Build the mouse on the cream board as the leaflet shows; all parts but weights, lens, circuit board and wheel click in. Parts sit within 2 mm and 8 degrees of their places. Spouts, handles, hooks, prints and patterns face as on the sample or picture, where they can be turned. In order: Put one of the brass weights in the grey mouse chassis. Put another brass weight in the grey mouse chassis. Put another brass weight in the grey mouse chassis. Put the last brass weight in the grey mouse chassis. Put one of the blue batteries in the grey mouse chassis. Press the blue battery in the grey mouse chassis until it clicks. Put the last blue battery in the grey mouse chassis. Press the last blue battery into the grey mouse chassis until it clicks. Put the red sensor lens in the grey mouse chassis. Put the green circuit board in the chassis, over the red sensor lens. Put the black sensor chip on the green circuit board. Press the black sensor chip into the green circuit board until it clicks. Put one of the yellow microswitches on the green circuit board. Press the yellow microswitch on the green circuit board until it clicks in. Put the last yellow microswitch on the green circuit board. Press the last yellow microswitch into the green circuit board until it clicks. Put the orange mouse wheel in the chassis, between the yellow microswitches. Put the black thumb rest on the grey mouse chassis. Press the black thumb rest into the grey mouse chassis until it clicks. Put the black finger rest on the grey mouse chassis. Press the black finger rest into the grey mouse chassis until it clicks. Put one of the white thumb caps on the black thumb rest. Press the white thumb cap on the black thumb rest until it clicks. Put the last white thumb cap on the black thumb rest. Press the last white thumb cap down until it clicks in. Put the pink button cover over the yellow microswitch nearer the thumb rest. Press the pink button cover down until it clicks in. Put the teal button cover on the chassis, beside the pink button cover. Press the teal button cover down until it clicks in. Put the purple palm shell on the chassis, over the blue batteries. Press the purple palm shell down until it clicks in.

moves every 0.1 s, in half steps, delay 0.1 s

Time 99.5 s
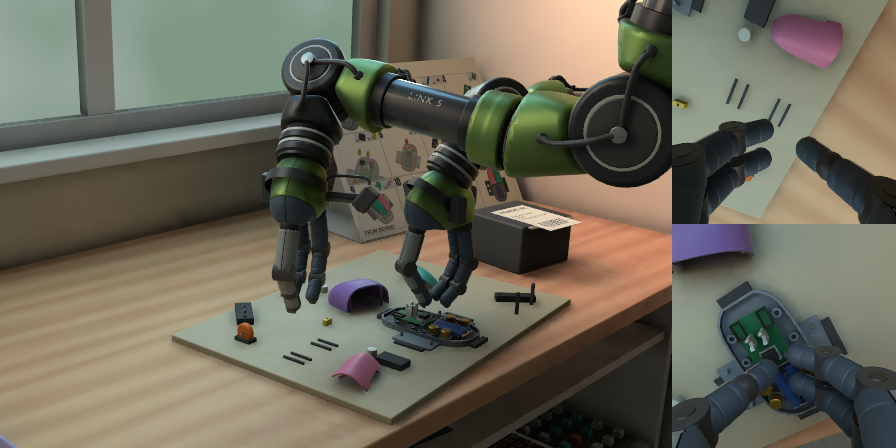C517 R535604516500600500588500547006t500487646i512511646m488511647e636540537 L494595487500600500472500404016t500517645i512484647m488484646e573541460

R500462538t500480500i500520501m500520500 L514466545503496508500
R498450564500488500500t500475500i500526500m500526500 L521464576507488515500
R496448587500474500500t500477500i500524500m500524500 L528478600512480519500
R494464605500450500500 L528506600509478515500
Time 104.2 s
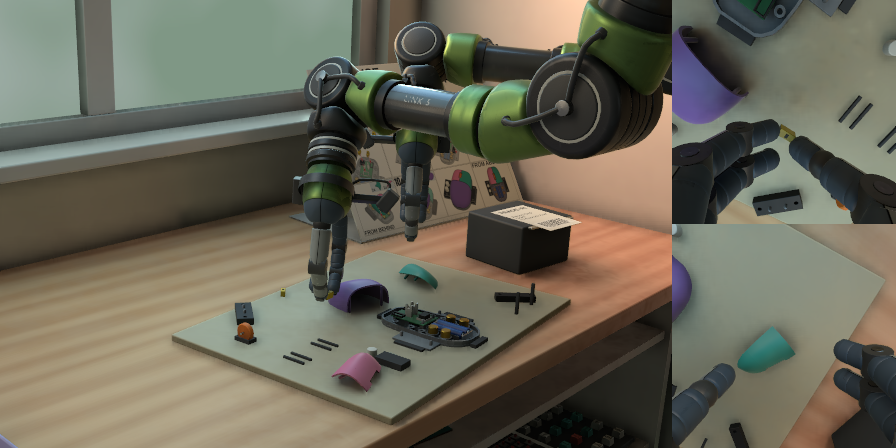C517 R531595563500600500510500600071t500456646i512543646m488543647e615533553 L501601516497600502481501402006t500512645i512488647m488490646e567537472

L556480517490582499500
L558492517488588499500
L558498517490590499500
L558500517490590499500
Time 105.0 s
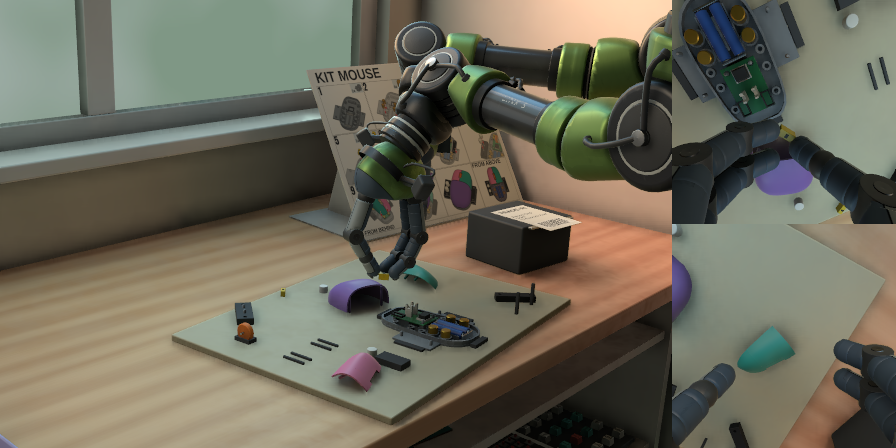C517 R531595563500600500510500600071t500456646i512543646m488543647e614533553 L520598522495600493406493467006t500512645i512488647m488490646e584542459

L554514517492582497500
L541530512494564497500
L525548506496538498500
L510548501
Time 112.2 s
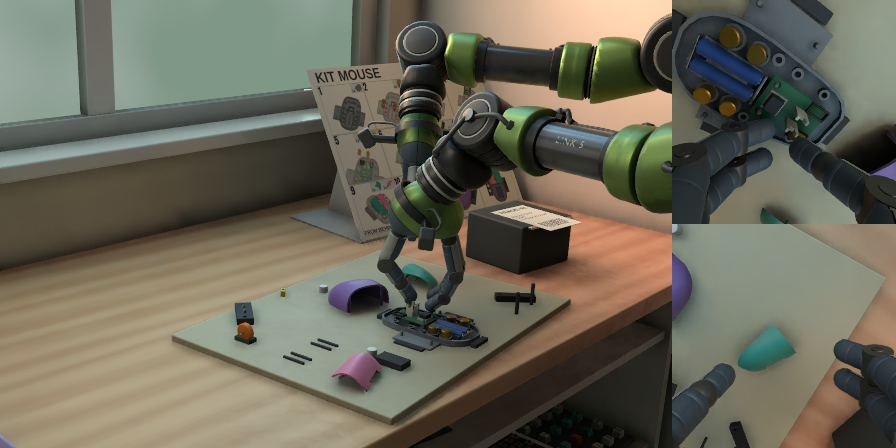C517 R531595563500600500510500600071t500456646i512543646m488543647e614532553 L531608522500599515401498516010t500512643i512485647m488485646e596541440

L506484497t500506504
L504474498t500506503
L502476500t500503501
Lt500499499
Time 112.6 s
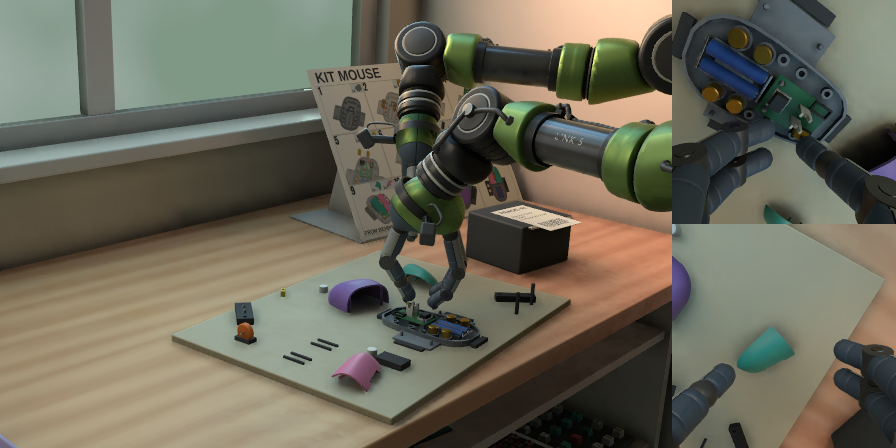C517 R531595563500600500510500600071t500456646i512543646m488543647e614533553 L532606522502599514401500516016t500518647i512485647m488485646e596541440

Lt500497499
hold
hold
L481478508t500500499i500499499m500499500
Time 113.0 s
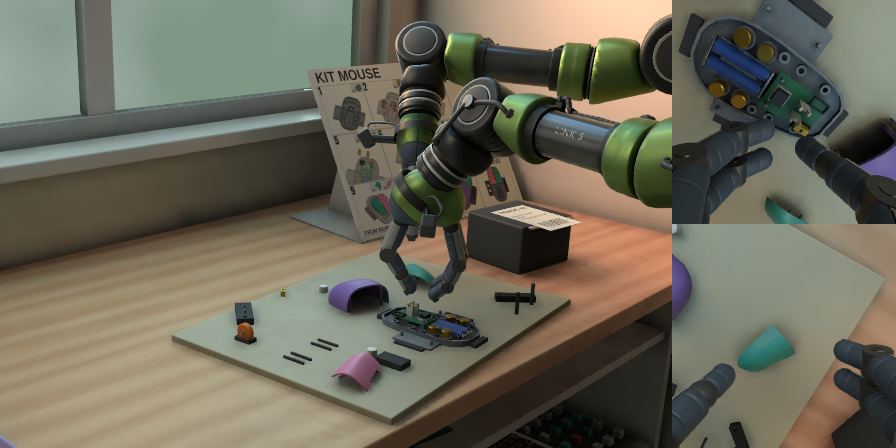C517 R531595563500600500510500600071t500456646i512543646m488543647e615533553 L532604522502599514401500516015t500517646i512485647m488485646e596541440

L459460516498492500500
L436458526496466496500t500501500
L423470531491438493500i500499500
L417486534489414491500
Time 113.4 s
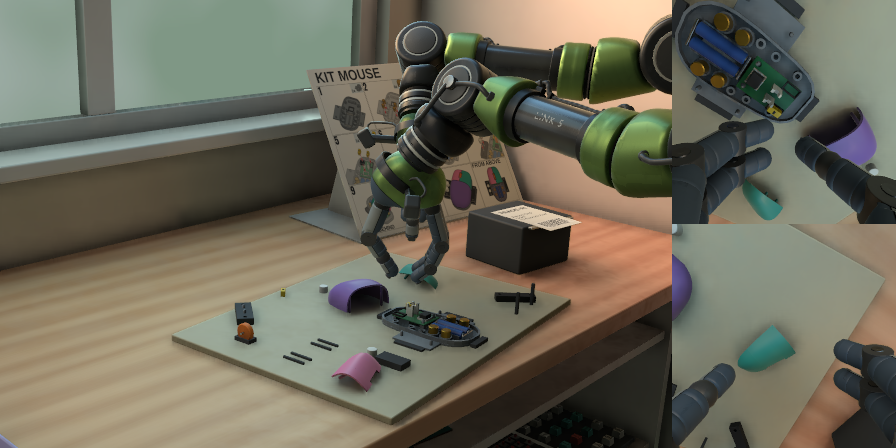C517 R531595563500600500510500600071t500456646i512543646m488543647e615533553 L524599525502599513400501505016t500517645i512484646m488484646e593542445

L415492534487402493500
L417496534485396495500
L417496532486396497500
L421498532488402499500
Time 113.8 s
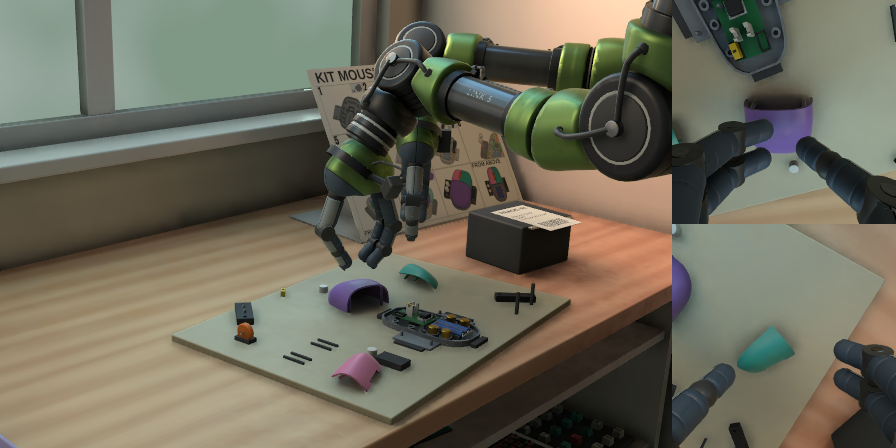C517 R531595563500600500510500600071t500456646i512543646m488543647e615533553 L509598531501600507415505448016t500517646i512484646m488484646e578541465

L424504529488414499500
L432518525492438501500
L438534522496462500500
L448544519
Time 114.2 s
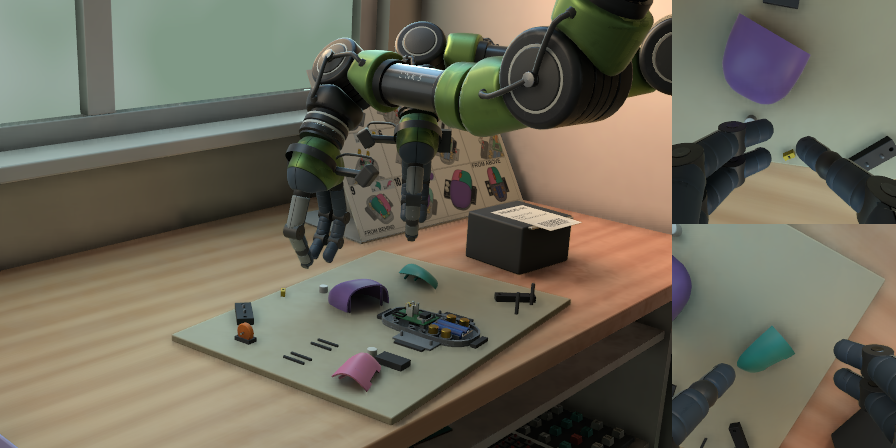C517 R531595563500600500510500600071t500456646i512543646m488543647e615533553 L496600536500600500448501414016t500517646i512484646m488484646e562533483

L455542516
L473528511
hold
hold
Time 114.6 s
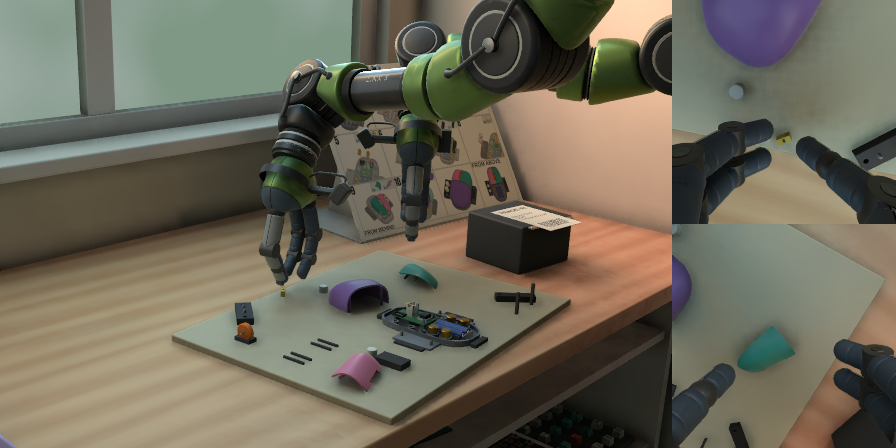C517 R531595563500600500510500600071t500456646i512543646m488543647e615533553 L488607538500600500452500412016t500517646i512484646m488484646e552525492

hold
hold
L504514498500496500500
L504526500498492500500
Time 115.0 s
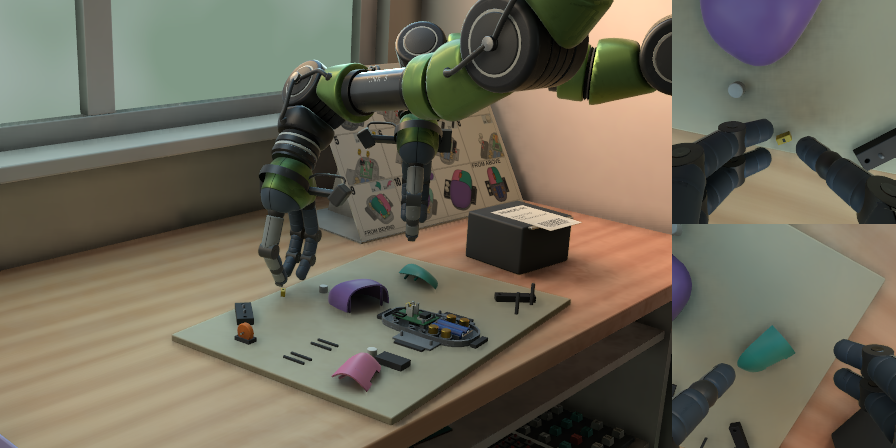C517 R531595563500600500510500600071t500456646i512543646m488543647e615533553 L488607538500600501452500412016t500517646i512484646m488484646e552525492

L504530500500492500500
L502522500
L502512498500498500500
hold
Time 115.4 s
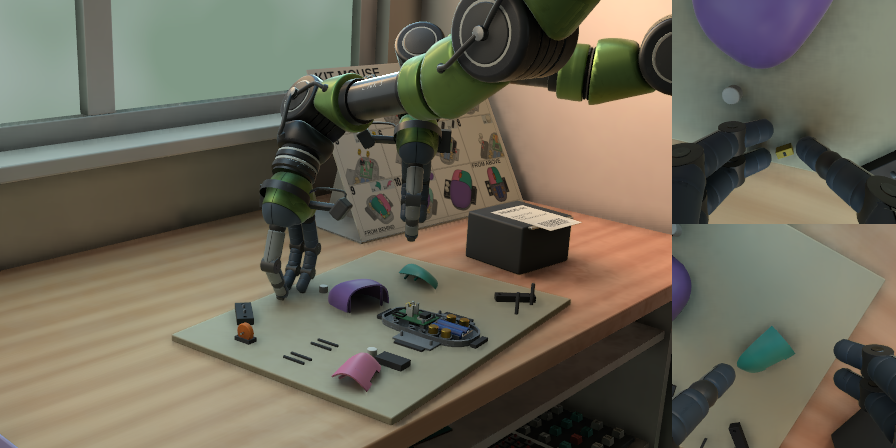C517 R531595563500600500510500600071t500456646i512543646m488543647e615533553 L488612539500600500456500410016t500517646i512484646m488484646e550523494

hold
hold
Lt500496500i500504500m500503500
Lt500495500m500504500
